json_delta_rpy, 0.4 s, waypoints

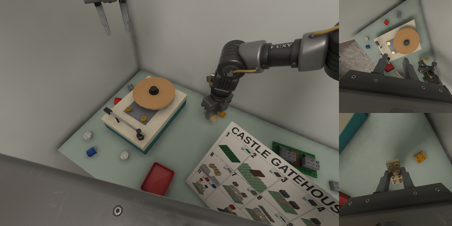R 531 -74 70, 0 0 -100, 67 -74 0, 31. L 520 261 404, 0 0 -100, 52 -85 0, 42. Base. Camera 120 17 627, 56 13 -82, 23 -97 0

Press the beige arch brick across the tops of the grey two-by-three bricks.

{"right": {"position": {"x": -51.2, "y": -162.7, "z": 10.6}, "rotation": {"roll": 0.2, "pitch": 0.1, "yaw": 17.8}, "grip": 0.00}, "left": {"position": {"x": 0.0, "y": -0.7, "z": 0.2}}}
